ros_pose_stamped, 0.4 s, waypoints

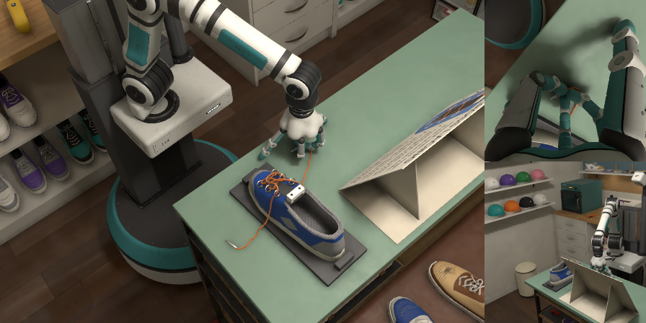R 508 168 10, -1 0 -100, 99 -15 -1, 2, tips 0 -9 133, 100 -33 139, 6 6 133, -6 8 135, -101 -33 139. Base. Camera 1087 -420 1114, -48 33 -81, 66 75 -8
pose: {position: {x: 0.5082, y: 0.1684, z: 0.0104}, orientation: {x: -0.759, y: -0.651, z: 0.001, w: 0.003}}
gripper: {position: 0.0024}
thumb: {thumb_x: 0.0000, thumb_y: -0.0087, thumb_z: 0.1333}
index: {index_x: 0.1005, index_y: -0.0327, index_z: 0.1393}
middle: {middle_x: 0.0061, middle_y: 0.0062, middle_z: 0.1335}
ring: {ring_x: -0.0064, ring_y: 0.0079, ring_z: 0.1346}
little: {little_x: -0.1007, little_y: -0.0327, little_z: 0.1394}
base: {forward: 0.0000, left: 0.0000, turn_left: 0.000}

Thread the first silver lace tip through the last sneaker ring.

pose: {position: {x: 0.5081, y: 0.1675, z: 0.0267}, orientation: {x: -0.759, y: -0.651, z: 0.001, w: 0.003}}
gripper: {position: 0.0000}
thumb: {thumb_x: 0.0000, thumb_y: -0.0042, thumb_z: 0.1302}
index: {index_x: 0.0942, index_y: -0.0308, index_z: 0.1425}
middle: {middle_x: 0.0028, middle_y: 0.0032, middle_z: 0.1305}
ring: {ring_x: -0.0020, ring_y: 0.0027, ring_z: 0.1307}
little: {little_x: -0.0978, little_y: -0.0321, little_z: 0.1415}
base: {forward: 0.0001, left: -0.0001, turn_left: 0.000}
